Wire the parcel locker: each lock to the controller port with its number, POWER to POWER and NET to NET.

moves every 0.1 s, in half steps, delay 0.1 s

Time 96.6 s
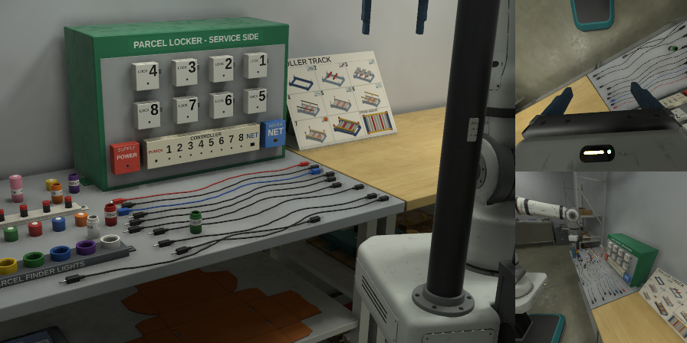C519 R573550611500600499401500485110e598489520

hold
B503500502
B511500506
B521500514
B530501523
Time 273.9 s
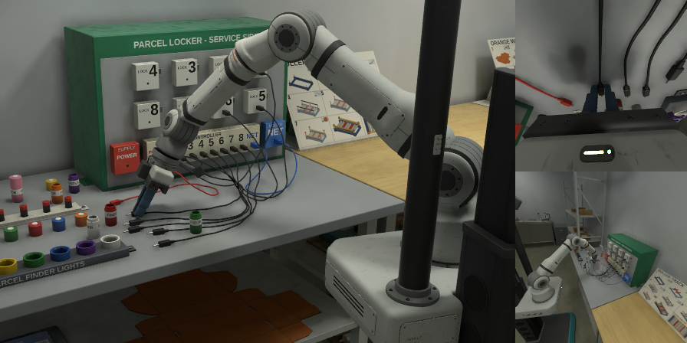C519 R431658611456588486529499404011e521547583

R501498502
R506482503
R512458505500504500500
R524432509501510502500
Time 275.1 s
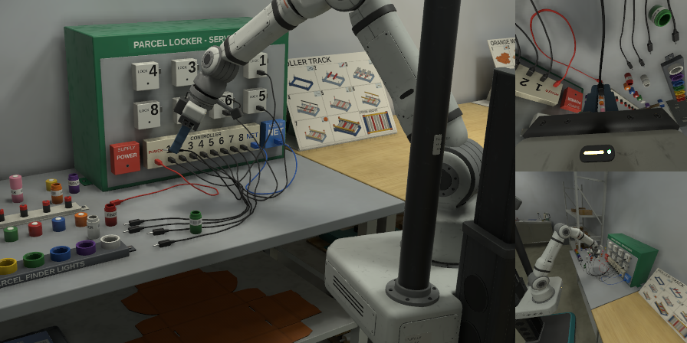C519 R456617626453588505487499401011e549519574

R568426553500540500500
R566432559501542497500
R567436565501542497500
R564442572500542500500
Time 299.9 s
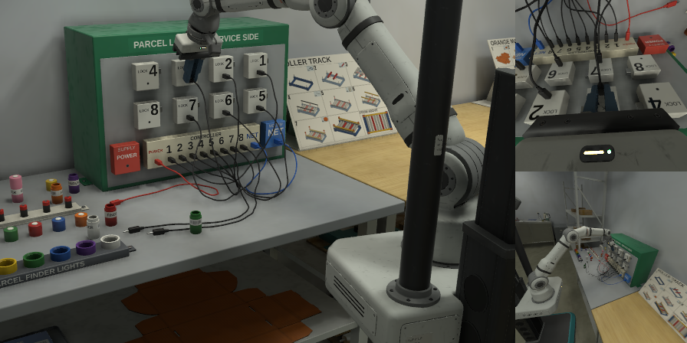C519 R458590672476589538416500446011e541531588

R501500495
R501498495
R501498495
hold
R501498497500500500500
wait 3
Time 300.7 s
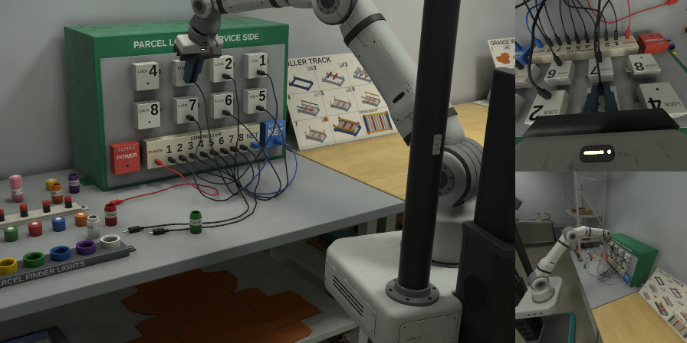C519 R458590672474588540416500446011e542529587

R502498499
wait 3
R502498499500500500516
hold
hold
R499500498
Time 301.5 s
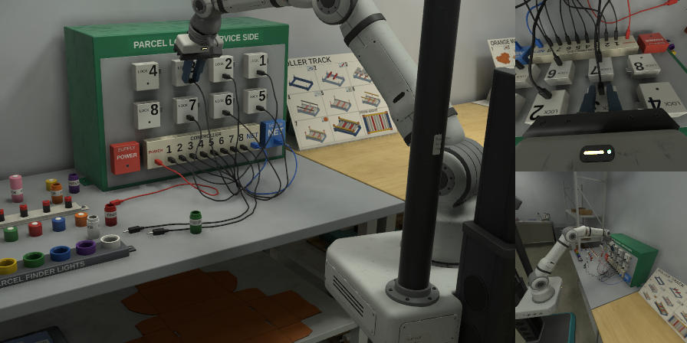C519 R458589672474588540416500446027e542529587

hold
R504490491
R514470476
R521464449500494500500
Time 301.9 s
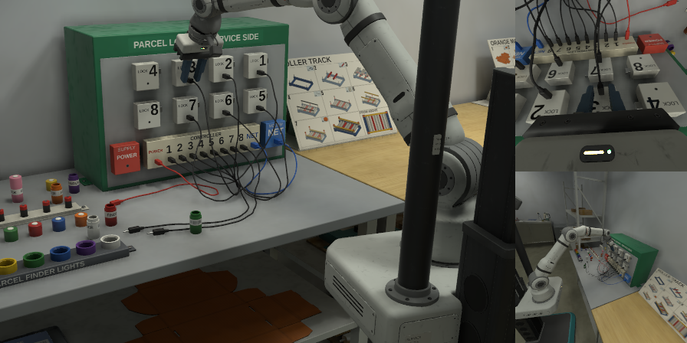C519 R459587670474588540416500446027e544527585

R525476419499486498500
R516506403499474498500
R502534400500462500500
R485556405498454501500
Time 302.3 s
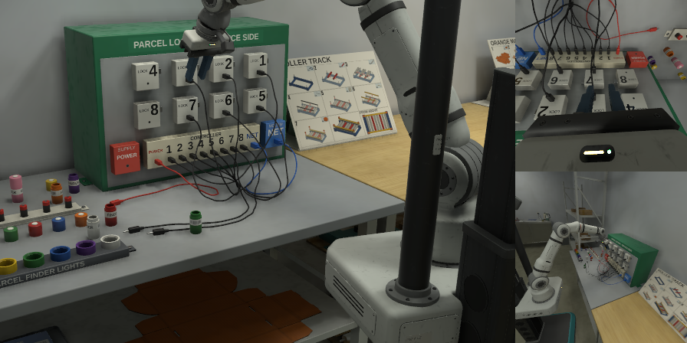C519 R462587652468588535427500432027e553517574

R470564416497452499500
R459570429499450498500
R452574440500448500500
R444574451500448500500
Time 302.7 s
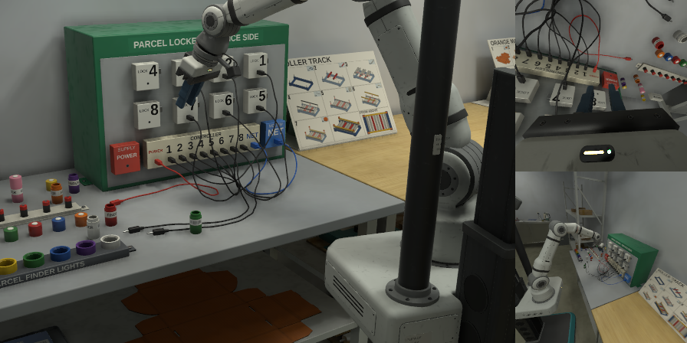C519 R455602636458588521455500411027e551517572

R438572460500448500500
R430574471500448500500
R426572480500448500500
R424574488500448500500
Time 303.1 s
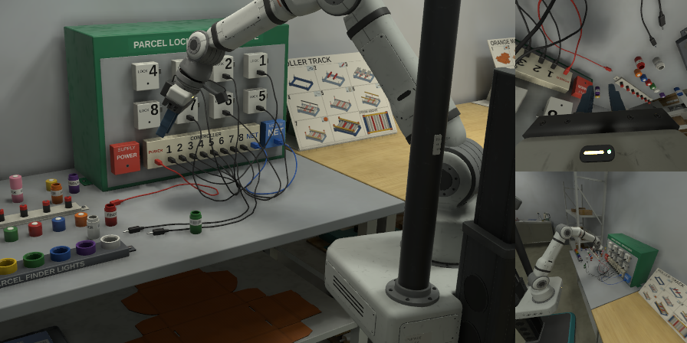C519 R441617629454588504491500400027e539527578

R420576493500450500500
R418578498498452501500
R420582502498454501500
R431582505501460502500
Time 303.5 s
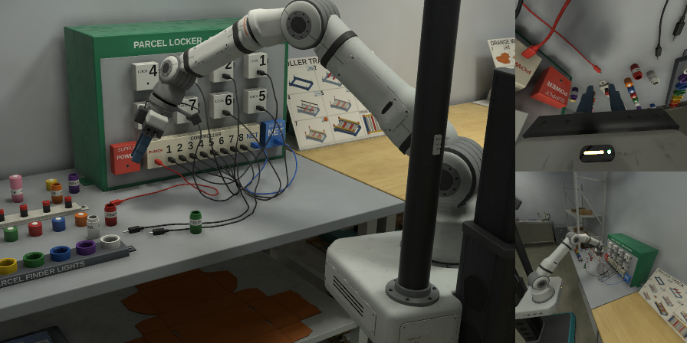C519 R424634628455589487526499403027e523547587

R446576506501468502500
R464562505501478502500
R479548503
R491530501500496500500
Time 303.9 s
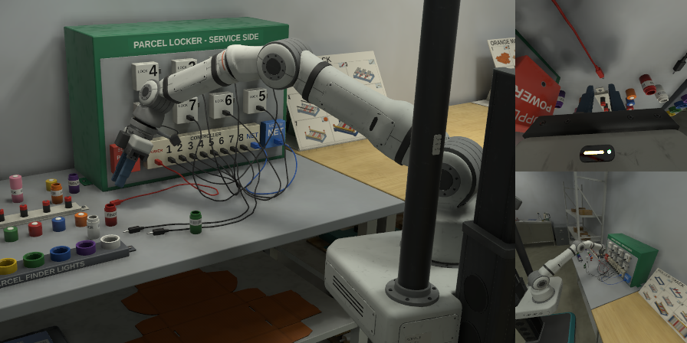C519 R416648629458588480542500409027e515565592

hold
hold
hold
hold
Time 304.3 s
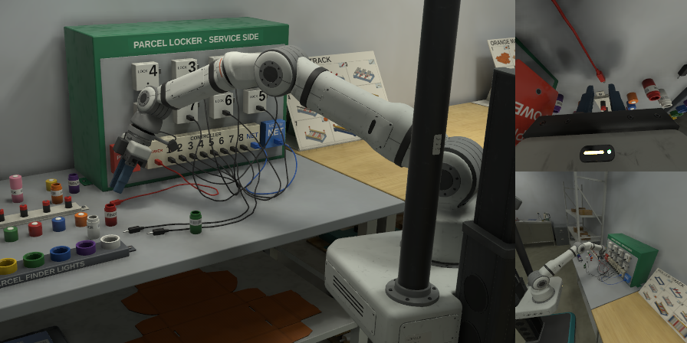C519 R415649629458588480543500410027e514567592

hold
R497518499500504500500
R496536498500508500500
R495542496
R499532498
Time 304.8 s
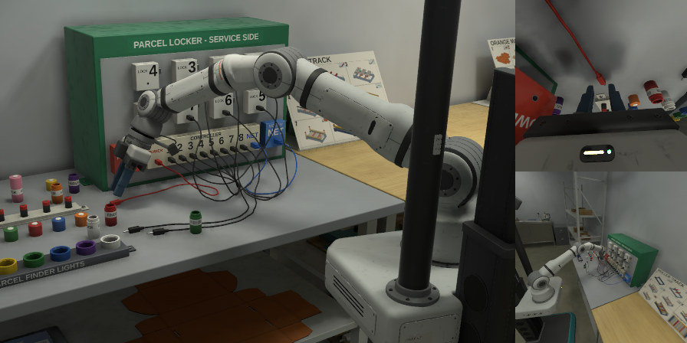C519 R415654629457588481540499408027e513569592

R500522500
R500514500
hold
hold
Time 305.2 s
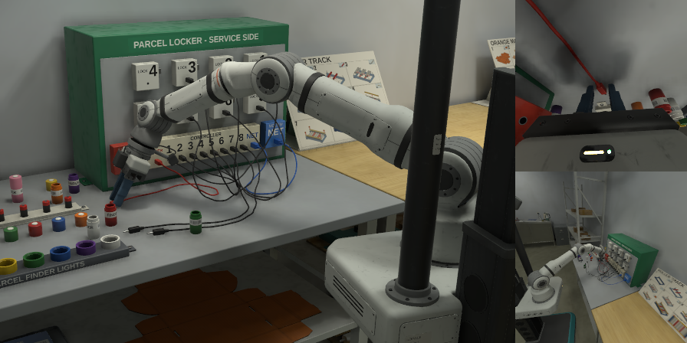C519 R415658628457588481539500408027e513570593

hold
hold
R502502499500500500473
hold
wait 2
